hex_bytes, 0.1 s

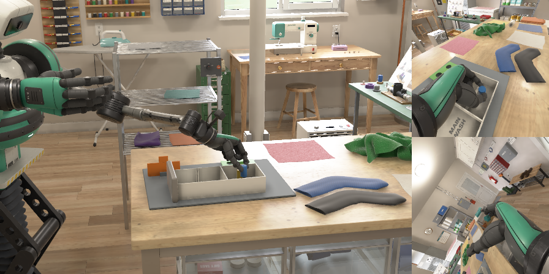R -237 223 1077, 74 -7 67, 67 5 -74, 96, tips 15 -12 123, 21 106 124, 4 106 125, -13 107 122, -28 104 102. L 105 623 1589, 47 82 -33, -58 0 -82, 6, tips 15 -32 124, 16 -62 125, 7 -45 63, -10 -42 56, -22 -42 51. Base. Camera 713, -1 31 95, 100 2 0

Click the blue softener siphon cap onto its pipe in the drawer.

8008008008008008000008008008008008008008008008008008008008008008007F6802812800800800FFF8027DA7F28088247F18008008007FB7F07FD800800800800800800
